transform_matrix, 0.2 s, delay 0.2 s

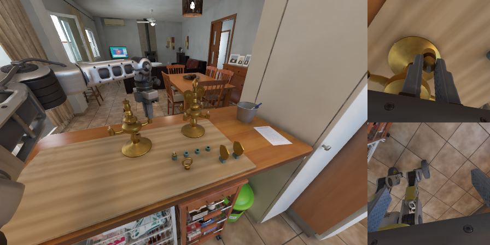R 340 -300 217, 0 0 -100, 0 -100 0, 110. L 538 357 163, 0 0 -100, -34 -94 0, 16. Base. Head 20 31. Camera 124 31 428, 80 30 -52, 35 -94 0
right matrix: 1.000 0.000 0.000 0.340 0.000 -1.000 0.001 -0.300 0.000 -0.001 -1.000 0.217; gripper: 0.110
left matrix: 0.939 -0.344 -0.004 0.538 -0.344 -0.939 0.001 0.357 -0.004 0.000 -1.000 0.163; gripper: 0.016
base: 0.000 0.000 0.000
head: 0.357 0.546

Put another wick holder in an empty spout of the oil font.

right matrix: 1.000 0.000 0.000 0.340 0.000 -1.000 0.001 -0.301 0.000 -0.001 -1.000 0.217
left matrix: 0.939 -0.344 -0.003 0.538 -0.344 -0.939 0.002 0.357 -0.003 0.000 -1.000 0.154; gripper: 0.000
